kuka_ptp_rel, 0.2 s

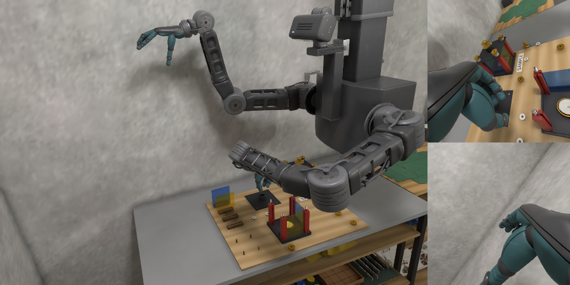R joints 88 13 -9 81 10 -94 8, 666 -286 709, 59 -6 -80, 80 -7 59, 96, tips 15 -12 123, 21 106 124, 4 106 125, -13 107 122. L joints 77 18 -89 95 115 -76 -75, 354 -67 173, -3 -2 -100, 84 54 -4, 24, tips 15 -27 124, 24 -66 125, 6 -66 125, -10 -40 66. Torso joints 357. Base. Camera 808 879 830, -25 -88 -39, -94 31 -10

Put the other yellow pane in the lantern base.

L: PTP_REL {A1 0.15, A2 -2.40, A3 0.75, A4 -4.53, A5 -1.29, A6 3.25, A7 5.22}
